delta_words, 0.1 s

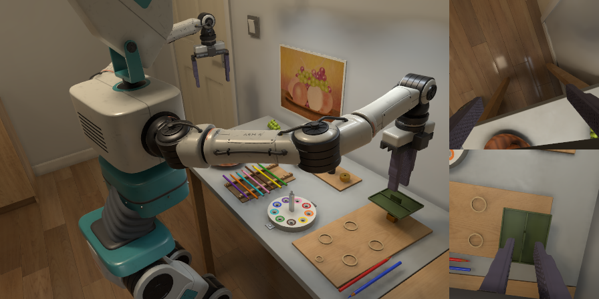R 402 569 735, 0 100 -1, 88 0 48, 30. L -100 507 1489, 0 100 0, 95 0 32, 128. Base. Camera 702, -5 50 86, 100 9 0

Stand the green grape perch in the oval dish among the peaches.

R down 19 near 1 tipaway 0 L right 0 B500500500
